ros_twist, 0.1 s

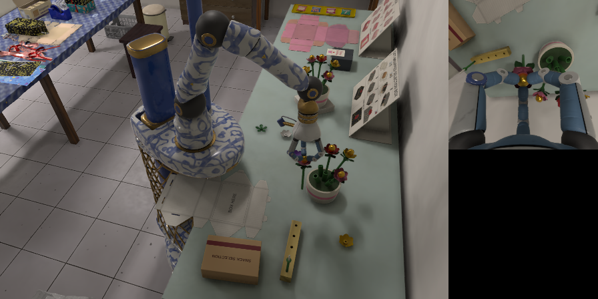R 450 162 242, 16 -12 -98, 30 95 -6, 16, tips 0 -16 132, 14 7 132, -14 8 132. Base. Camera 887 -537 1085, -55 45 -70, 67 74 -5

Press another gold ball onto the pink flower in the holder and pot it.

twist: {linear: {x: -0.151, y: 0.177, z: 0.032}, angular: {x: -0.23, y: -0.24, z: 0.49}}
gripper: {position: 0.001}
thumb: {thumb_x: 0.000, thumb_y: 0.000, thumb_z: 0.000}
index: {index_x: 0.000, index_y: 0.000, index_z: 0.000}
middle: {middle_x: 0.000, middle_y: 0.000, middle_z: 0.000}
cmd_vel: {linear: {x: 0.000, y: 0.000}, angular: {z: 0.00}}
